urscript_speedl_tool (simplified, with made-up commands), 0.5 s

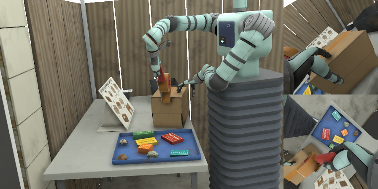R 67 275 1523, 18 52 84, -16 85 -49, 18, tips 14 24 104, 19 54 106, 4 55 105. L 238 468 1748, -20 95 22, 90 27 -34, 77, tips 13 4 105, 18 -83 105, 3 -89 104. Base. Camera 660, -2 25 97, 100 8 0

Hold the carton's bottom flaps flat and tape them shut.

right: speedl(in_tool([0.000, 0.008, 0.003, 0.17, 0.00, -0.01]), a=5)
right: rq_move(244)
right: set_thumb([-0.002, -0.001, 0.001])
right: set_index([0.000, 0.000, 0.000])
right: set_middle([0.002, 0.001, 0.001])
left: speedl(in_tool([0.000, 0.000, 0.000, 0.00, 0.00, 0.00]), a=5)
left: rq_move(65)
left: set_thumb([0.000, 0.000, 0.000])
left: set_index([-0.001, 0.002, 0.000])
left: set_middle([-0.001, 0.009, 0.000])
set_base([0.000, 0.000, 0.000])
